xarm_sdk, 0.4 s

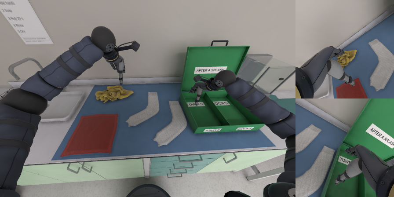R 563 -343 1059, -1 14 -99, 99 -16 -3, 96, tips 15 -12 123, 21 106 124, 4 106 125, -13 107 122, -28 104 102. L 615 82 1202, 0 0 -100, -100 0 0, 96, tips 15 12 123, 21 -106 124, 4 -106 125, -13 -107 122, -28 -104 102. Base. Head -6 43. Camera 133 -8 1477, 73 -7 -68, -10 -100 0
right.set_servo_cartesian([563.2, -343.2, 1059.1, -178.0, -7.7, 80.2])
right.set_gripper_position(850)
right.move_thumb(14.9, -12.0, 123.1)
right.move_index(21.1, 105.6, 124.2)
right.move_middle(3.9, 106.3, 125.3)
right.move_ring(-12.5, 106.7, 121.6)
right.move_little(-28.2, 104.4, 102.2)
left.set_servo_cartesian([614.7, 82.4, 1202.5, 180.0, 0.0, -90.0])
left.set_gripper_position(850)
left.move_thumb(15.1, 12.0, 123.1)
left.move_index(21.1, -105.7, 124.2)
left.move_middle(4.0, -106.2, 125.3)
left.move_ring(-12.5, -106.9, 121.5)
left.move_little(-28.1, -104.4, 102.2)
base.move(0.0, 0.0, 0.0)
head.move(-5.7, 43.0)

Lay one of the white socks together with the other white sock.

right.set_servo_cartesian([594.6, -268.1, 1071.4, -180.6, -2.0, 87.7])
left.set_servo_cartesian([614.6, 82.5, 1202.6, 180.0, 0.0, -90.0])
